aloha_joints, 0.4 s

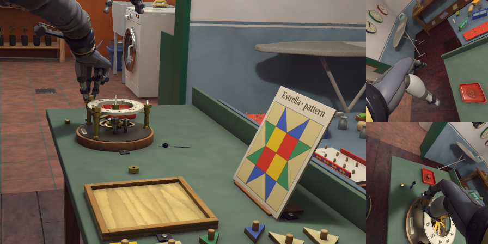R joints 99 77 -120 130 65 -37 21, 417 -234 908, 0 1 -100, 76 65 1, 14, tips 13 32 124, 24 58 125, 6 64 126, -10 42 56, -22 42 51. L joints 84 6 -60 77 43 -99 56, 631 -25 1109, 0 0 -100, -100 0 0, 96, tips 15 12 123, 21 -106 124, 4 -106 125, -13 -107 122, -28 -104 102. Torso joints 693. Base. Camera -136 -1465 1230, 55 79 -28, 83 -56 5
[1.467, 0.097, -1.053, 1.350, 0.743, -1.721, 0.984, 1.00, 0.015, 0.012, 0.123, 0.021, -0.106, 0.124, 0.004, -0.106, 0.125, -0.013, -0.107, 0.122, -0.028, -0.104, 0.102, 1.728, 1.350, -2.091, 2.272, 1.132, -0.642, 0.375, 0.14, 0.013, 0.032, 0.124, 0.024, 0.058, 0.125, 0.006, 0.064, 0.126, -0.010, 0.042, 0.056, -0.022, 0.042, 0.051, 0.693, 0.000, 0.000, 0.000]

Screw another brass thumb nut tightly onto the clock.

[1.467, 0.097, -1.054, 1.348, 0.743, -1.720, 0.983, 1.00, 0.015, 0.012, 0.123, 0.021, -0.106, 0.124, 0.004, -0.106, 0.125, -0.013, -0.107, 0.122, -0.028, -0.104, 0.102, 1.724, 1.345, -2.090, 2.269, 1.123, -0.644, 0.385, 0.16, 0.013, 0.031, 0.124, 0.024, 0.060, 0.124, 0.007, 0.066, 0.126, -0.011, 0.042, 0.056, -0.021, 0.042, 0.051, 0.693, 0.000, 0.000, 0.001]
